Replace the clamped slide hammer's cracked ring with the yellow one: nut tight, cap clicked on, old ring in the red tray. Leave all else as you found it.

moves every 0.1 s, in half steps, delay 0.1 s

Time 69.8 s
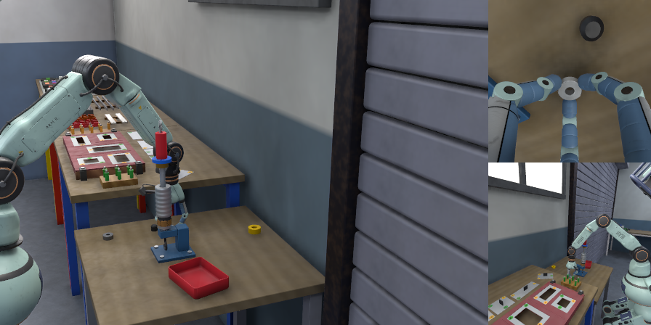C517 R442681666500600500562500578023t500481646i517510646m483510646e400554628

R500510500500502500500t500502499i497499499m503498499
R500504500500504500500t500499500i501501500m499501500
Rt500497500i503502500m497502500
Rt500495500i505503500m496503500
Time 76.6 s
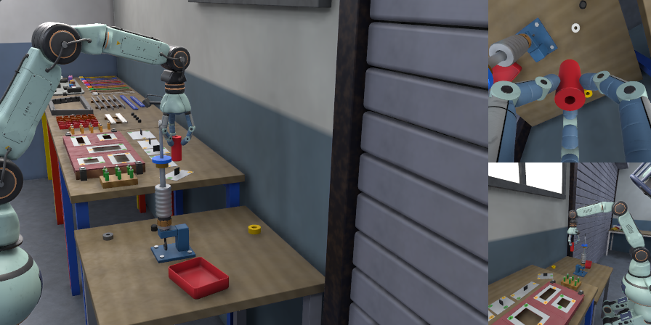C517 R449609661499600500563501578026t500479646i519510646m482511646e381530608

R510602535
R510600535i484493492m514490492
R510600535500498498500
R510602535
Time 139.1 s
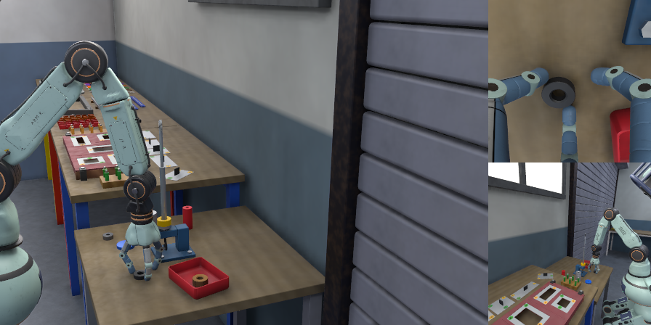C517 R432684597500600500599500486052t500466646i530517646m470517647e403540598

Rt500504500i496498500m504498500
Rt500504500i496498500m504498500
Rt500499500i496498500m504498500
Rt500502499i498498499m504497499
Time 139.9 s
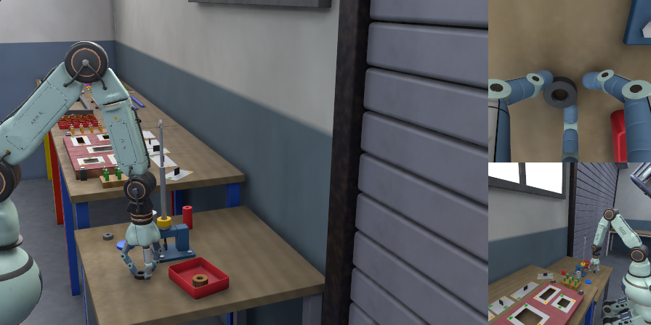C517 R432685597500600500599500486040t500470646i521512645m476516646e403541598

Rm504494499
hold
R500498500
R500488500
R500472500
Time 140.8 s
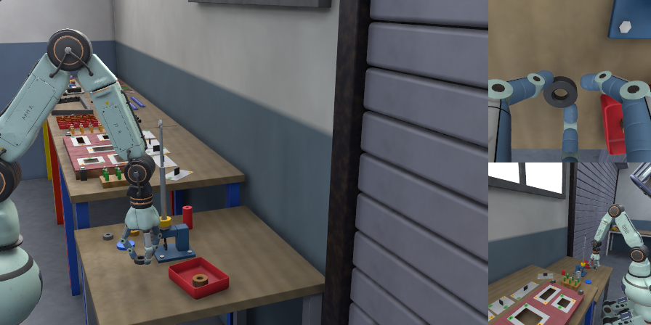C517 R432670598500600500599500489038t500471646i519511644m475516646e394533596

R499392518500474500500
R501390522500472502500
R501394520500472502500
R501392520500472500500
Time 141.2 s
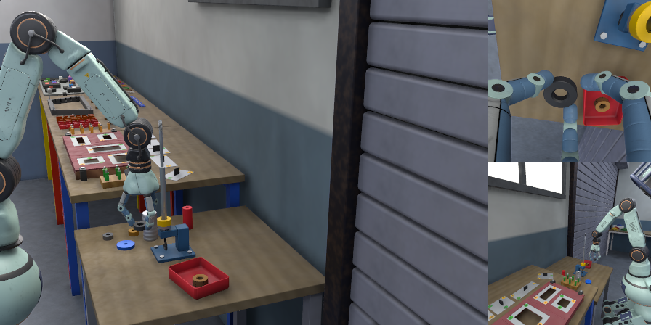C517 R432646602500600500600500509038t500471646i519511644m475516646e374523594

R499394520500472500500
R501392522500470502500
R501390522500470502500
R501394520500472500500
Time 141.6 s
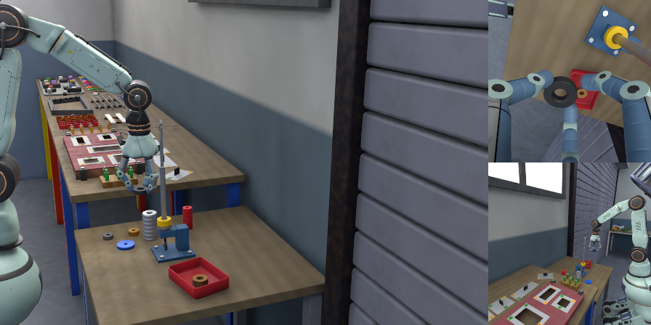C517 R432622606500600500595500531038t500471646i519511644m475516646e359519591

R503392522500472500500m504493498
R504394526500470502500
R508396533500470502500
R512398537500468500500
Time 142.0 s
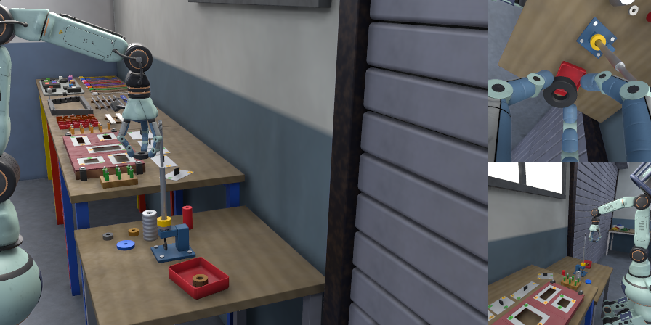C517 R432599612500600500586500551038t500471647i519511644m475515646e351518589

R517404545502468500500
R523412554502468502500
R528430560500470502500
R532450560500476500500
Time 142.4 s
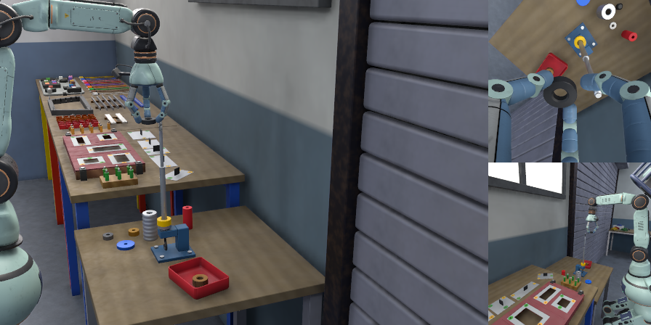C517 R436578622500600500571500570038t500471647i519511644m474515646e355518589

R527478550500482500500
R518506533500488500500
R509524517
R502528504
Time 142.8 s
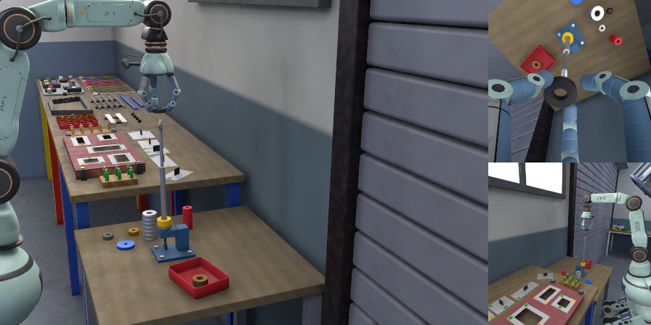C517 R441575631500600499562501578038t500471647i519511644m474515646e364520593

R500518500
hold
R500500500
hold
R500502500
R500510500
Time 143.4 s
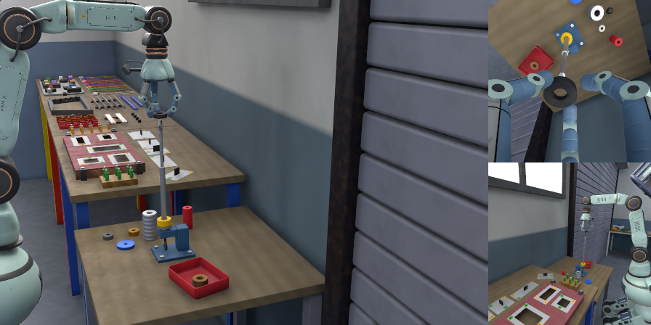C517 R441578631500600500562500578038t500471647i519511644m474515646e364520593

R498520498
R498526498
R500528500496500498500
R500534502488500495500
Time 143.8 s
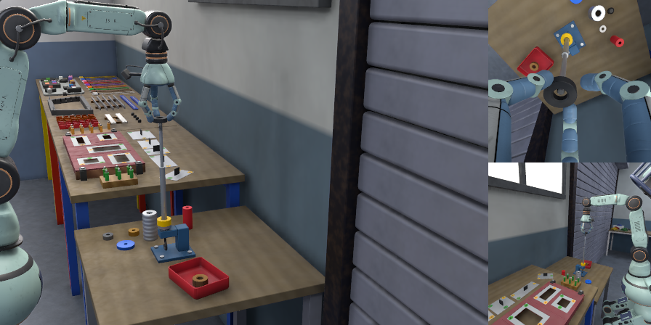C517 R441582631500600500562500578038t500471647i519511644m474515646e363520593

R500542504481500491500
R498552506473500488500
R496562506467500486500
R498562506467500486500
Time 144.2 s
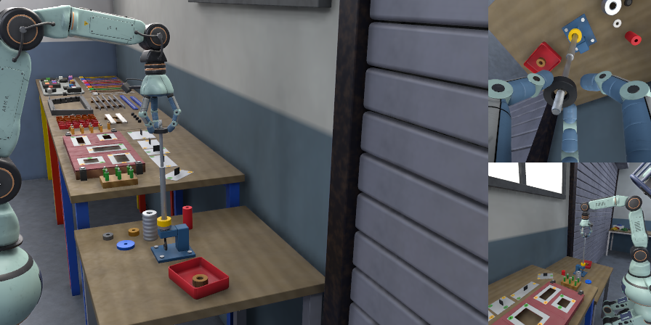C517 R441591631506599486562507578038t500471647i519511644m474515646e364520595

R498556504469498488500
R498546502476500492500
R498536502486500495500
R500542500
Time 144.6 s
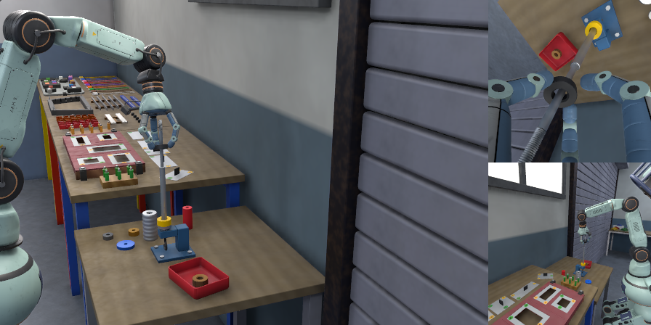C517 R441603632514592464564519575038t500471647i519511644m474515646e369523600

R500552500
R500548498
R500540500
R498534500
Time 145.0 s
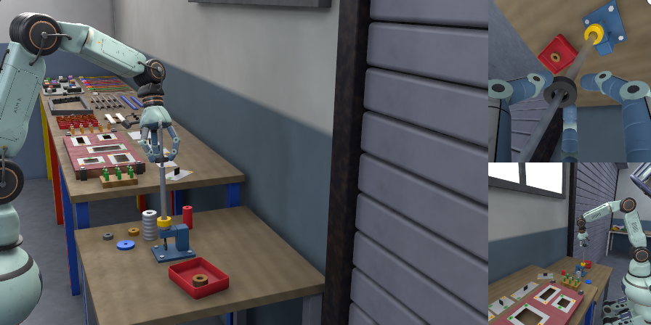C517 R441613632515591462563521575038t500471647i519511644m474515646e371524602

R498534500
R500542500
R500554500
R498576500
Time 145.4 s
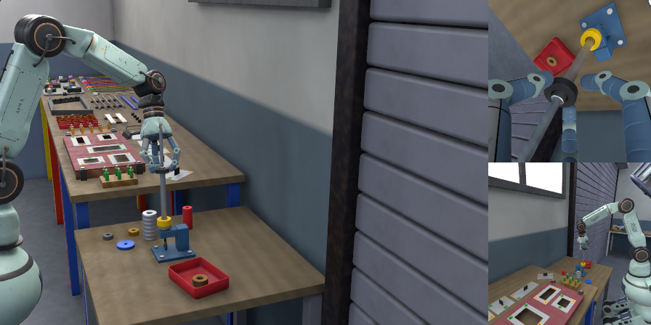C517 R441622632515591462563520575039t500471646i519511644m473515646e374525604

R498596500
R498606500
R498602500
R498582500
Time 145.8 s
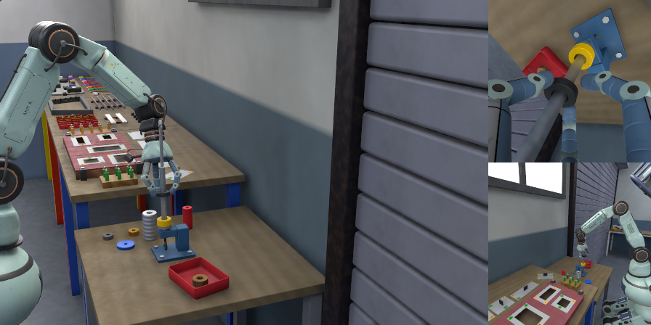C517 R441641632515591462563521575039t500471646i519511644m473515647e381530611

R498558500
R498538500
R498526500t500504499m504495499
R498512500500502498500t500501500m502498500
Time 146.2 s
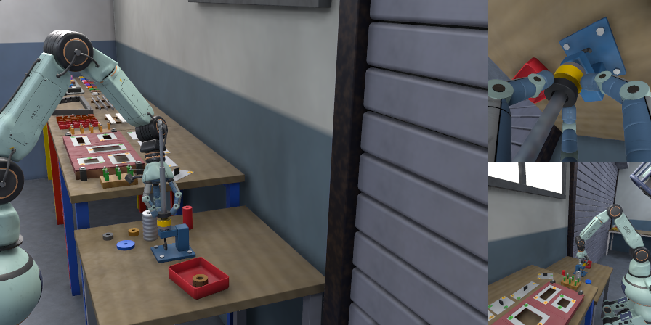C517 R441655632515591462563520575039t500472646i519511644m473515647e387536616

R500504500500504498500t500499500i501501500m499500500
Rt500496500i503502500m498501500
Rt500494500i505503500m496502499
Rt500494500i509505501m495503499
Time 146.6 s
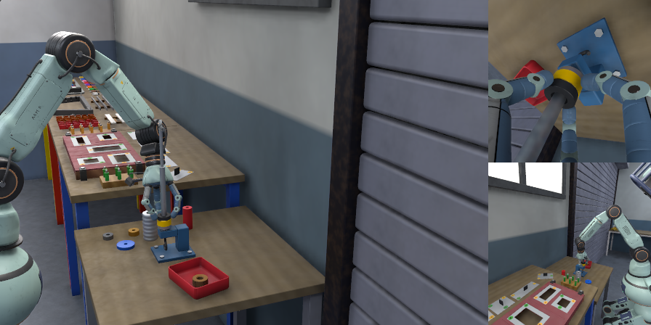C517 R441657632515591462565520574042t500470646i520512644m471516647e387536616

Ri508504502m498502500
R500500502i506503502
R495498512i504502501m501500500
R490498525
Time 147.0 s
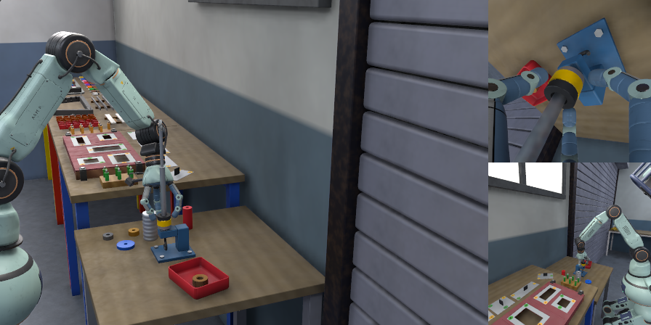C517 R441657632515591462565520574055t500464647i529517646m468518647e387536616

R481496549
R474494568t500494500i506503500m496502500
R471494570
R474492562
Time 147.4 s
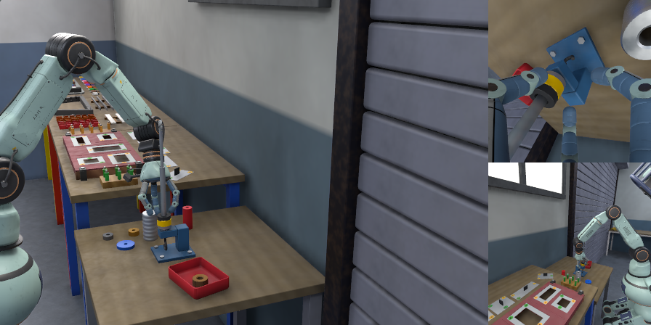C517 R437656642515591462565520573058t500463647i532518646m468519646e386538620

R475490551m498501500
R473492544
R469510544502498502500
R467528546
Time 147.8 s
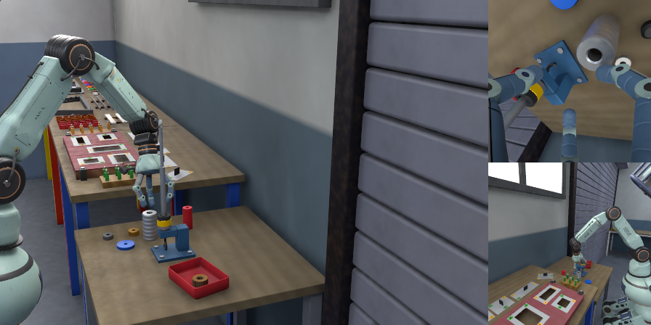C517 R431654653515591462565520573067t500458647i536520646m464520646e384539625

R476530535500498500500
R487524519
R494514508
R498504502
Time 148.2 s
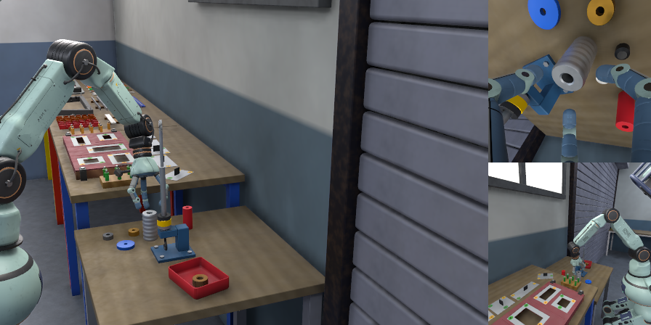C517 R426660661515591462564520574067t500458647i536520646m464520646e384543631

hold
hold
R500508500
R500520500
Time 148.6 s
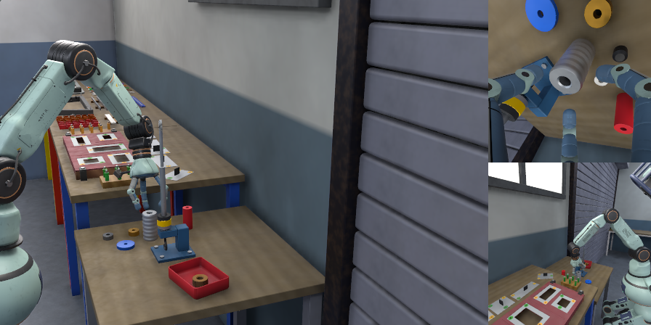C517 R426660661515591463564520574067t500458647i536520646m464520646e384543631

R500532500
R500536500t500501500i499500500m501500500
R500532500t500507499i491495499m509495499
R500520500t500501500i499500500m501500500
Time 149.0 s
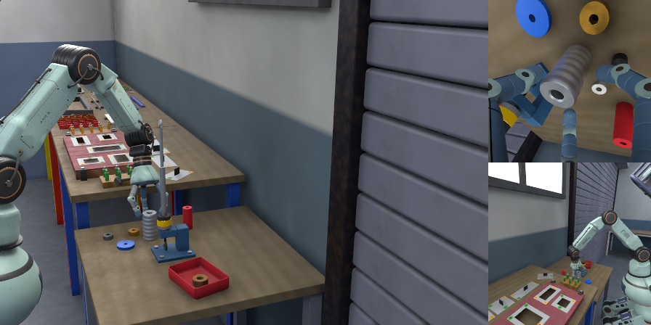C517 R425667661515591462564520574066t500459646i536520646m465520646e385547634

R500510500t500510498i488493497m512493497
Rt500498501i503502501m497502501
hold
Rt500498501i498499502m498501501
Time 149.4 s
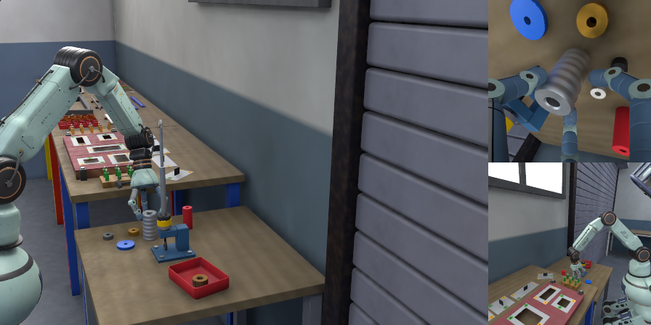C517 R426669661515591462564520574056t500462646i530517646m469518646e386548635

Rt500504499i495497499m505497499
Rt500515496i483490494m518489494
Rt500510500i495497500m508495500
Rt500499501m498500501
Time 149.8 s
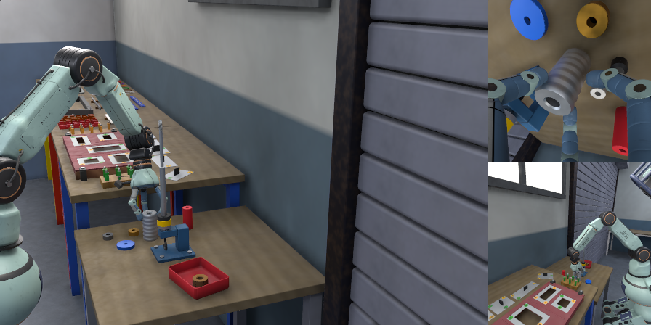C517 R426669661515591462564520574046t500465646i522513644m472517646e386548635

Rt500498500i501500503
Rt500509497i492496497m511492496
Rt500520493i481489490m523486490
Rt500527490i474485484m531482484
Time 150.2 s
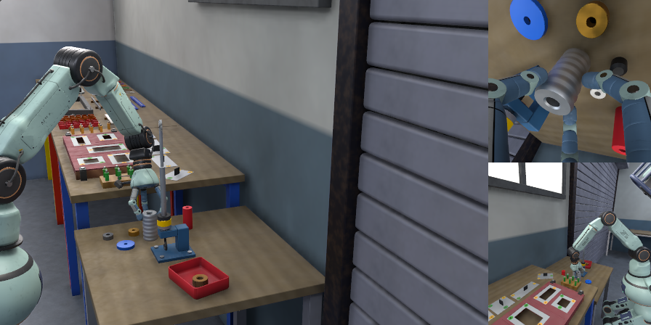C517 R426669661515591462564520574044t500465647i519511645m472517647e386548635

Ri481489488
Rt500526490i486491491m522480487
Ri493496496m514478489
Rt500516494i495497498m511487493
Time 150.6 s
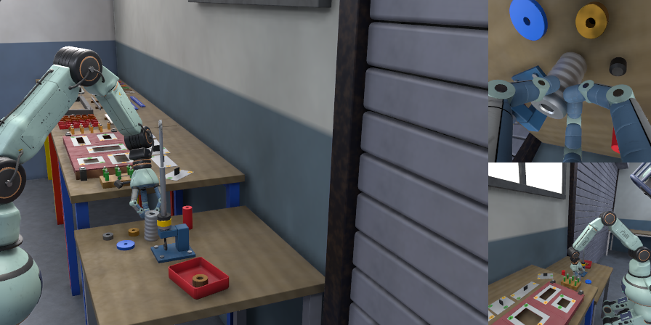C517 R425669661515591463564520574002t500485640i501498634m494507638e386548635

Rt500505500i501503504m505494499
Rt500500502i507507507m498498503
Rt500498502i510508507m495499503
Rt500497502i510509507m493500503
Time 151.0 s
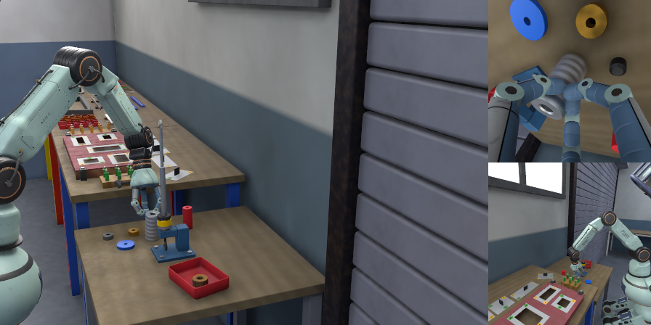C517 R425669662515591463564520574003t500486642i505500638m494507640e386548635

Rt500502500i499501500m500497499
Rt500511495i487493492m509492493
Rt500492502i511506504m483506506
Rt500487504m481508508
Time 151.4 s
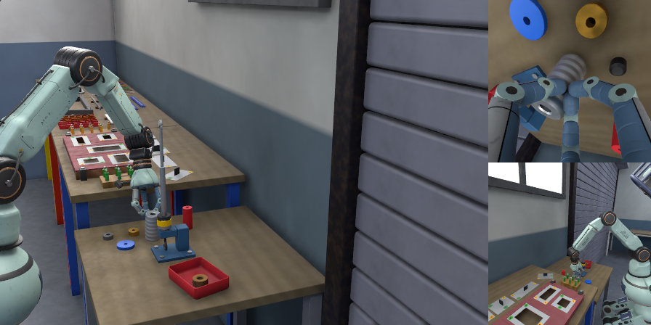C517 R425669662515591463564520575000t500489641i507502640m495504639e386548635

Rm482509508
Rt500495502m487505504
R500500500m491502503
Rm492501502
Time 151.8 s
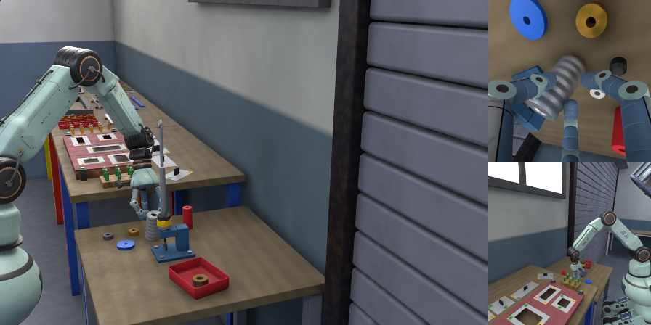C517 R425669661515591463564520575034t500475646i521512646m479514646e386548635

hold
Rm497498500
Rm499497500
Rm501496499
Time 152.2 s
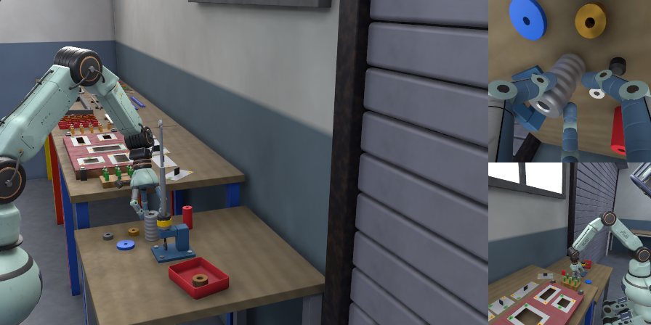C517 R425669662515591463564520575037t500475647i521512646m474516648e386548635

Rt500498500i502502500m500496499
Rt500485500i512508501m489503499
Rt500479499i514509500m485506498
Rt500481499m484506498
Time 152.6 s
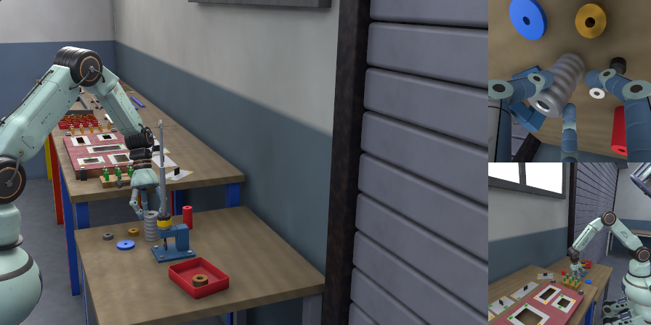C517 R426669662515591463564520575050t500467647i527516647m470517647e386548635

Rt500494500m490504498
Rt500502500m500501500
Rt500504501m505500501
Rm506499501
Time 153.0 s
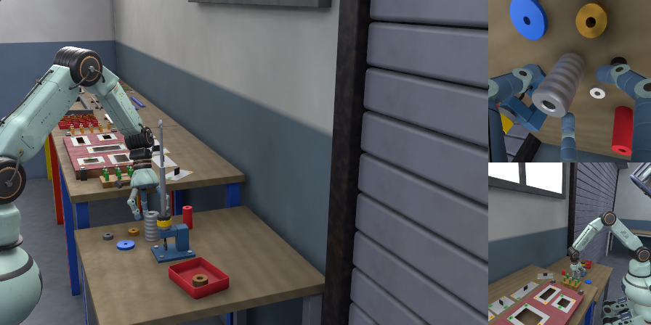C517 R425669661515591462564520574071t500457646i535521646m459522646e386548635

hold
Rt500501500
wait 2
R504500494t500501500i499499500m501499500
R509500491t500506499i493496499m507496499
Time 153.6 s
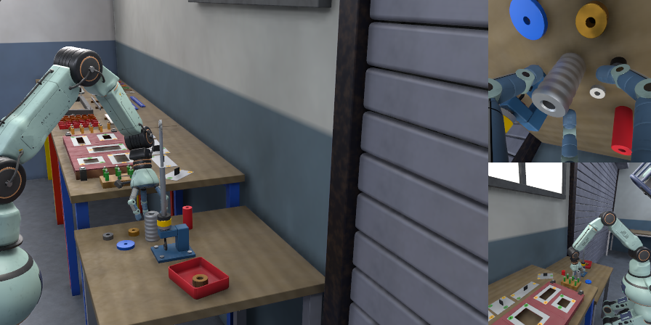C517 R425669662515591463564520574067t500459647i536521646m464521647e386548635

R511500489t500501500i500499500m501500500
R509502489t500507498i492495498m509495498
R504502492t500499500i502501500m498501500
R502500498i502501501
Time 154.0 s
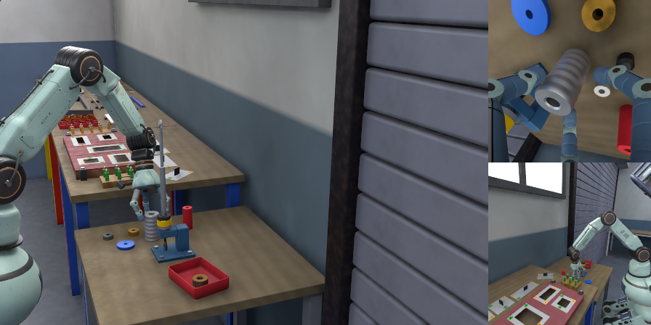C517 R427669659515591463564520574059t500462646i532518646m468519646e387548634

Rt500496501
Rt500505501i496498501m505497501
Rt500511500i490494500m510494500
Rt500512500i489494500m510494500
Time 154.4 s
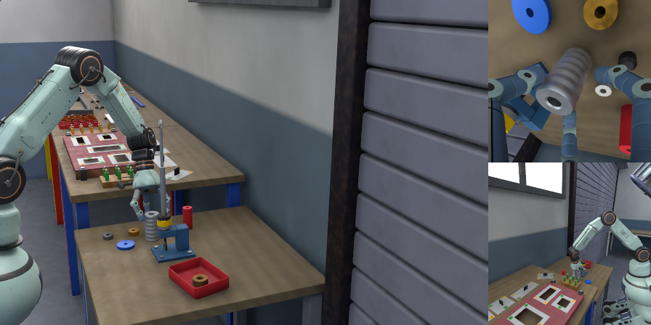C517 R428669659515591463564520574060t500462647i533519647m467519646e387548634

Rt500502499i499499499m501499499
Rt500507497i495497497m508494496
Rt500514495i488493494m516489493
Rt500517493i484491492m520488491
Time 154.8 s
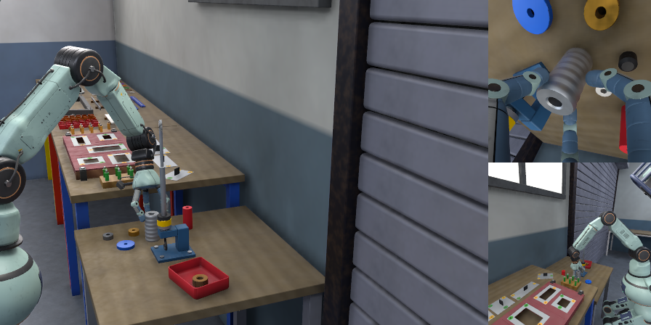C517 R428669659515591462564520574049t500466647i525514646m471517647e387548634

Rt500517494i488493495m518488492
Rt500519494i492496497m519485492
Rm518484492
hold
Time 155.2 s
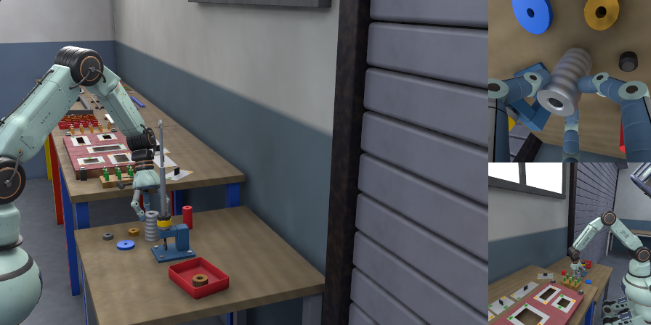C517 R428669659515591462564520574039t500467646i516509642m474518646e387548634

Rt500522492i490494494m520481489
Rt500524491i487493493m523480487
R500500502m523479487
R500494502
R500488502i487492493m523478487
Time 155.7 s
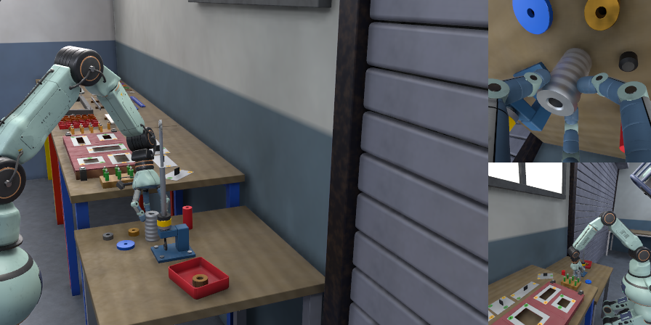C517 R428669659515591462564520574038t500468646i515509642m474518646e387548634

R500484502
R500480500m522476486
R500484500
hold
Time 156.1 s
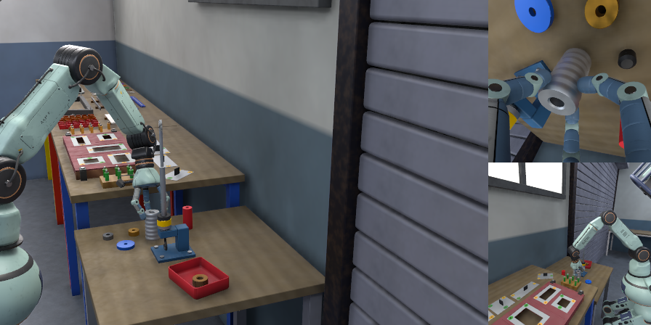C517 R428667659515592463564520575038t500468646i515509643m475519646e387546633

R500488502498500500500
Ri487492492m522475485
hold
R498494500
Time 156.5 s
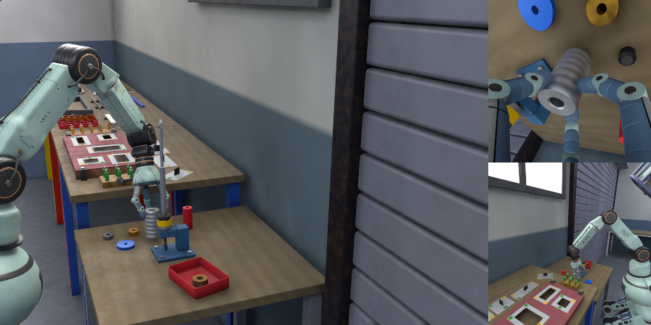C517 R428666659515591462564520574038t500468646i515509643m475518646e386546632

R498486500m521474485
R500472500
R500450500
R500432500i488493493
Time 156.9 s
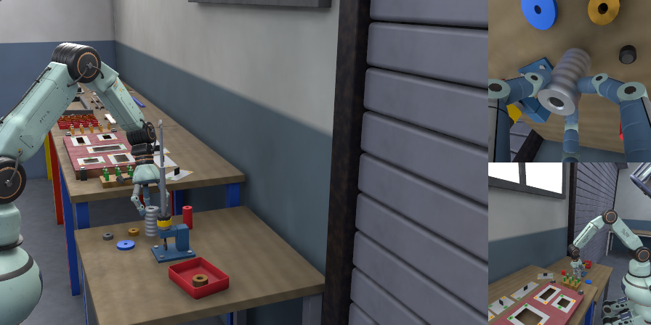C517 R428664659515591462564520575038t500468647i515509642m474518646e386545631

R502412496498498500500
R504396492498494500500
R505390488498494500500
R505390486498494500500i489494494m521473486
